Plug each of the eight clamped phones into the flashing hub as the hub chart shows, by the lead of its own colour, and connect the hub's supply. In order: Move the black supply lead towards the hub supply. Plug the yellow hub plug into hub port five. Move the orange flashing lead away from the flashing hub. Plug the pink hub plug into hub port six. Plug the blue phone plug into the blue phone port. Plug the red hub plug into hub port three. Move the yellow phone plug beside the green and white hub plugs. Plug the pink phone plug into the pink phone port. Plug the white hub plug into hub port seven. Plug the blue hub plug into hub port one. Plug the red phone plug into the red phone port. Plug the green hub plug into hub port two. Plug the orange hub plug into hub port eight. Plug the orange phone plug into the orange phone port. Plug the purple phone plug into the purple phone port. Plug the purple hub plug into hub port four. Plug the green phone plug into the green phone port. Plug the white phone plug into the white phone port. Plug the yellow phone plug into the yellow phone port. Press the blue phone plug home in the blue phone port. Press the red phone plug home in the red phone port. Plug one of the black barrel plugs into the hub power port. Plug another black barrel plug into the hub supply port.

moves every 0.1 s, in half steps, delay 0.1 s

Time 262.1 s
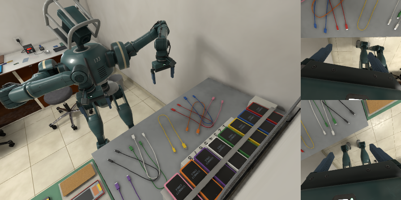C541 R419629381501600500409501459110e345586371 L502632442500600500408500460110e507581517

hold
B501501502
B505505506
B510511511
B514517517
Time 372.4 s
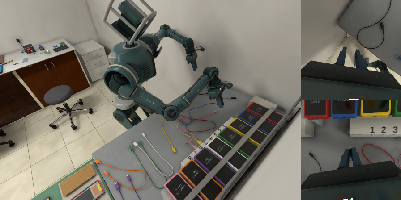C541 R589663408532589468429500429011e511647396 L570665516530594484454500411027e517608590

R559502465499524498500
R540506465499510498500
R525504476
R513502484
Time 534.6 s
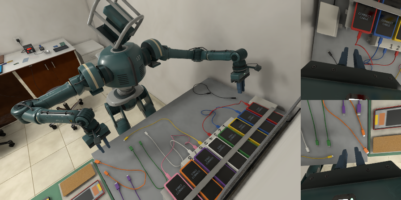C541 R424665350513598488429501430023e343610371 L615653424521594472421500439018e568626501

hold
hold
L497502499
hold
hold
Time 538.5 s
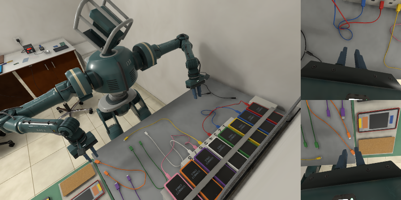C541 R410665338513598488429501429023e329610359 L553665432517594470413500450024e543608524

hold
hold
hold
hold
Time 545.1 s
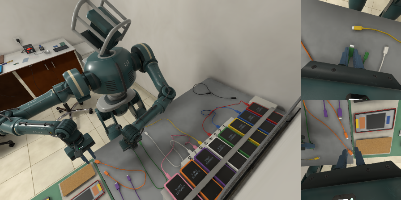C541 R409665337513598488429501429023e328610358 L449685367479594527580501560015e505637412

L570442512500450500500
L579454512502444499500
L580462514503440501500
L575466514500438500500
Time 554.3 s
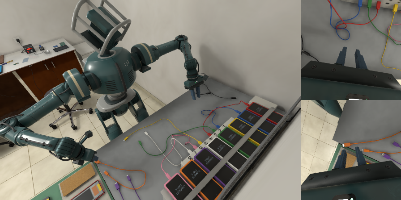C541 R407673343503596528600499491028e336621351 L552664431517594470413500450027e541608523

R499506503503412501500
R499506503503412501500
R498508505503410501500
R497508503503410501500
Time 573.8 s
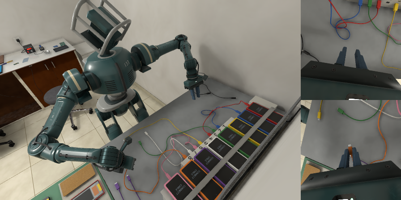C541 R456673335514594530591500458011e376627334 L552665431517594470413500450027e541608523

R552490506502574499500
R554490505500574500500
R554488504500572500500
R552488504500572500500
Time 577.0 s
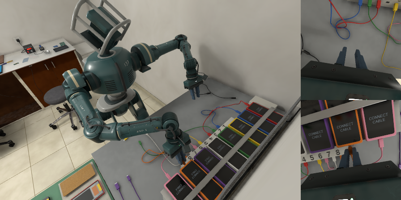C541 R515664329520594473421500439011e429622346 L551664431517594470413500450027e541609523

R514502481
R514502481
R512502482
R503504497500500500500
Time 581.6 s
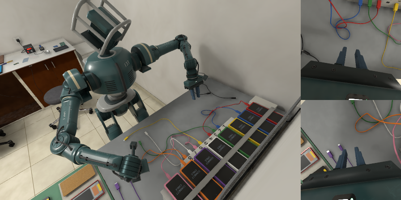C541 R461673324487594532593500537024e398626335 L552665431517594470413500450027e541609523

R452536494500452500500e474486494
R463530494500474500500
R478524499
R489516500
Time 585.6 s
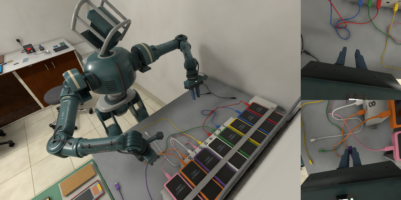C541 R488664338530594516549499413011e398624334 L552665431517594470413500450027e541609523

R555484522500576500500
R557484522500576500500
R558486524500574500500
R559486523500574500500e571478520
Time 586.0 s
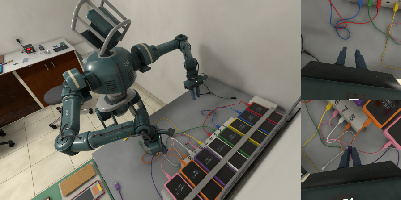C541 R498661343534594500502500400011e406622336 L552665431517594470413500450027e541609523

R564484523500574500500e581476529
R567484524500572500500
R574490525500568500500
R578496519500564500500
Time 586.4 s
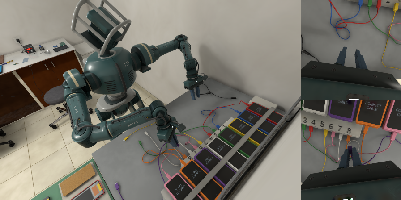C541 R512658348529594483450500413011e423618342 L552665431517594470413500450027e541609523

R570520501499550498500
R559538482499532498500
R540536472499514498500
R524520475499504498500
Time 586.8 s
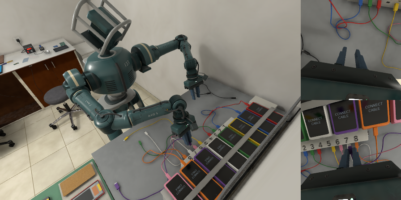C541 R528662348521594473421500438011e442618357 L552665431517594470413500450027e541609523

R512508482
R507502491
hold
hold
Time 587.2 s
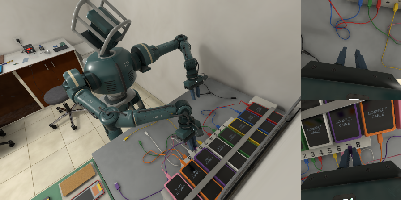C541 R530664345521594473421500439011e444618358 L552665431517594470413500450027e541609523

hold
R501502497
R504502494
R505502491500502500500
R505500491
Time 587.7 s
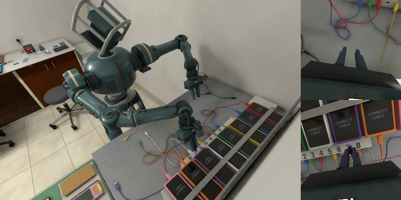C541 R531664344521594473421500439011e444618359 L552665431517594470413500450027e541609523

R508500492500500500500
R508500492
R507500491
R508502488
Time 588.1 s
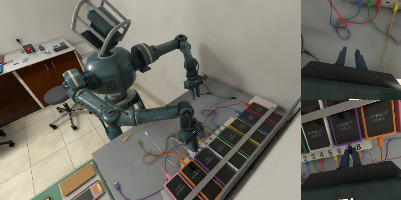C541 R532664343520594473421500439011e446617361 L551665431517594470413500450027e541609523

R511502485
R513502484
R514502481
R512502482
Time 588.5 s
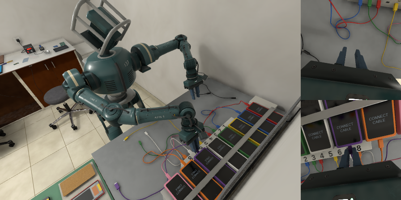C541 R533664342519594474421499439011e448616363 L551664431517594470413500450027e541609523

hold
R510502487
R505502491
R502502495
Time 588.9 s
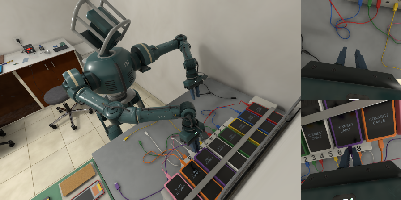C541 R533664342519595474421499439011e447617363 L551664431517594470413500450027e541609523

R501502497
hold
hold
R500500500500500500500
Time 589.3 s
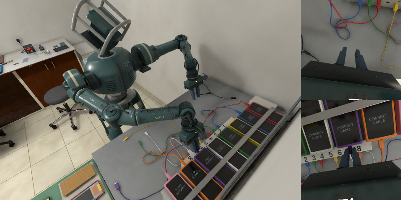C541 R533664342521594473421500439011e446617362 L552665431517594470413500450027e541609523

hold
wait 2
R500500500500500500512
hold
hold
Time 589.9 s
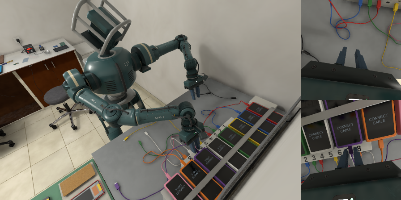C541 R533664342521594473421500439023e446617361 L552665431517594470413500450027e541609523

hold
hold
R495484504
R488464512
R462454518
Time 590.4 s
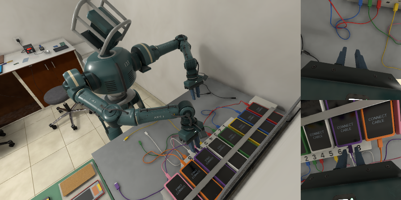C541 R532662343521594473421500439023e446617361 L552665431517594470413500450027e541609523

R431460527500498500500
R403480528500494500500
R384504529501492502500e405522429
R373520529503492501500e398526437
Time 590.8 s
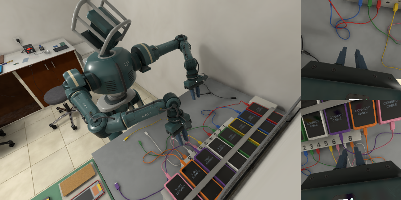C541 R516655348522594473423500437023e434617349 L552665431517594470413500450027e541609523

R367526530503490501500
R363526529501490502500
R361526530502490504500
R368526532502490504500
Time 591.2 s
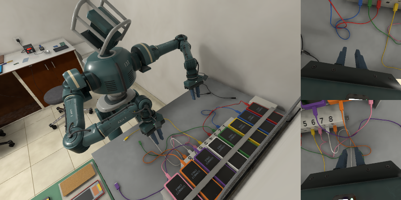C541 R488660354525594474427500431023e411623337 L552665431517594470413500450027e541608523

R382524528501492502500
R405518522
R438512513e446500496
R466508508
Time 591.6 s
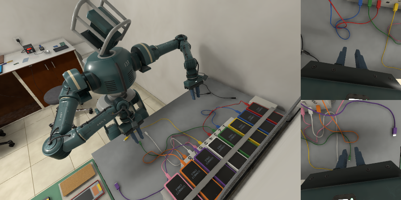C541 R465664359526594476431500428023e390627334 L551665431517594470413500450027e541608523

R484504504
R492502501
hold
hold
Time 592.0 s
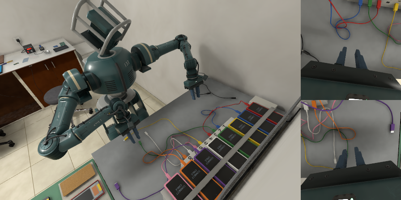C541 R462665360525594476430500428023e386626334 L552665431517594470413500450027e541609523

hold
B500500503
B501501515
B501502531
B502503547
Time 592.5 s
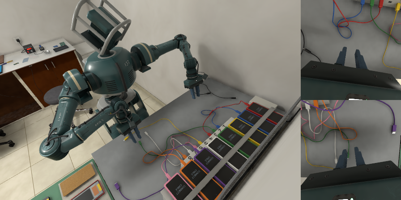C541 R465665361526594477432500426023e388626333 L552665435518594470415500448027e540609525

B502503559
B502503566
B502504568
B502504565
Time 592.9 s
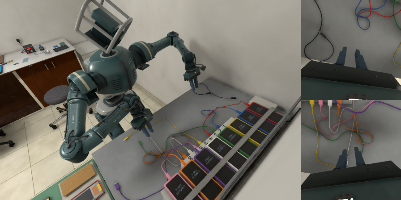C541 R482665370529594482447500415023e410627329 L555665458523594474425500433027e528609543

B502503556
B502502543
B501501527
B500501511
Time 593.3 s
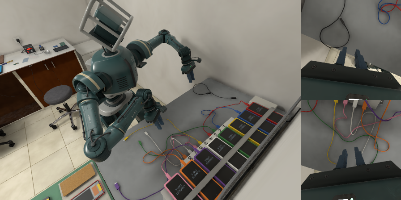C541 R496665380532594486460500408023e433626329 L555665479527594478436500423027e513609560

hold
hold
hold
hold
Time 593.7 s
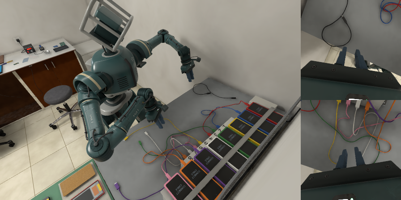C541 R497665381532594487461500408023e435626329 L555665480527594478437500422027e511609562

hold
E490500
E464500
E432500
E405500
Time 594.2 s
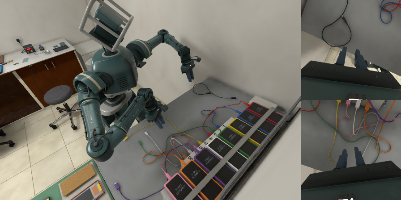C541 R497665381532594487461500408023e435626329 L555665480527594478437500422027e511609562

E397500
E411500
E443500
hold
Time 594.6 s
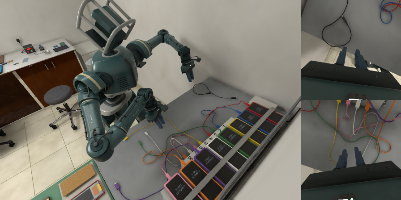C541 R497665381532594487461500408023e435626329 L555665480527594478437500422027e511609562

hold
hold
hold
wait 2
R486502485500496500505
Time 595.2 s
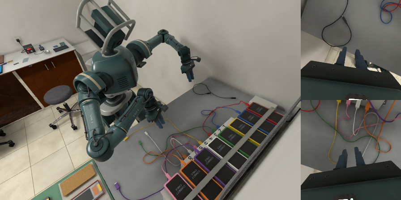C541 R497665381532594487461500408023e435626329 L555665480527594478437500422027e511609562

R472506468500490500500
R457508452500472500500
R449510443502452499500
R445510440502438499500
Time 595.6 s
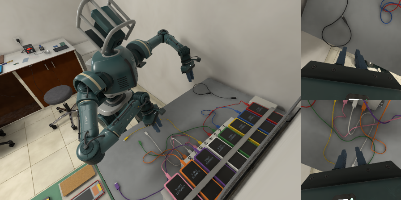C541 R492666375533594490471500404028e424626325 L555665480527594478437500422027e511609562

R446510442500430500500
R450508444500426500500
R454508446500424500500
R457508447499422498500
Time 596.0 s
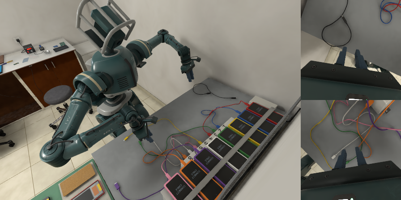C541 R479668361533594509527500404028e390618324 L555665480527594478437500422027e511609562

R458508449499422498500
R456508450500422500500
R457508452500422500500
R457510452499420498500
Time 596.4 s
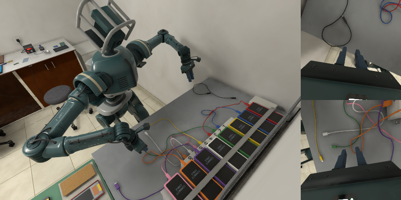C541 R469670350523594526575500434028e382615327 L555665480527594478437500422027e511609562

R457510452499420498500
R456508450500422500500
R458508449500422500500
R455510448499424498500
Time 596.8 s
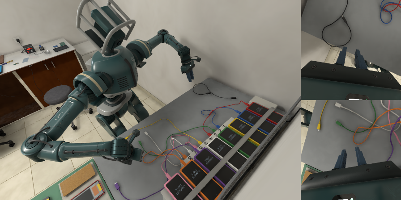C541 R460672339505594535599500486028e382615326 L555665480527594478437500422027e511609562

R453510445497424499500
R448510441497426499500e503496498
R447514439500430500500e502494499
R448518441500442500500
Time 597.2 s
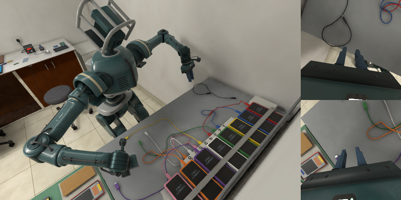C541 R450674329489594532594500534028e383616326 L555665480527594478437500422027e511609562

R453524445500456500500
R465524461497474499500
R480520477
R492514491
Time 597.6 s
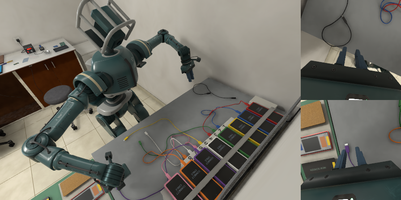C541 R441678317479594527578500563028e382615327 L555665480527594478437500422027e511608562

R498510497
R499504498
hold
hold
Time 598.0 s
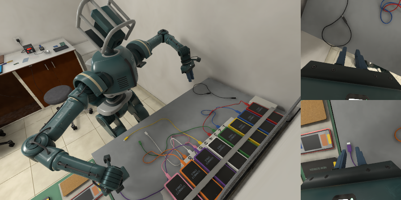C541 R439680316479594526577500563028e381615327 L555665480527594478437500422027e511609562

R494522499500504500500
R486542497503508501500
R487546499
R494538499500504500500
